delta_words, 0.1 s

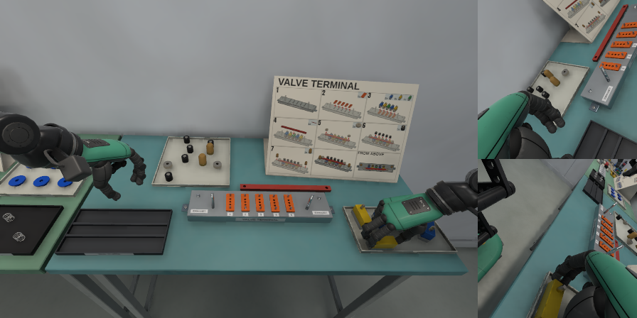R 369 495 266, 1 100 0, -100 1 -1, 52, tips 15 14 124, 24 81 126, 6 81 125, -10 40 65, -21 39 59. L -218 373 308, 0 100 -1, -50 -1 -87, 36, tips 15 -22 124, 24 -72 125, 6 -72 125, -10 -40 66, -21 -39 59. Base. Camera 535, 3 68 73, 100 -4 0

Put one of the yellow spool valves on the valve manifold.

R right 0 tipaway 0 close 16t501521496i499489498m500488498r500500497l501500497 L right 0 open 1t500501500i500500500m500500500r500500501l500500501 B500500500
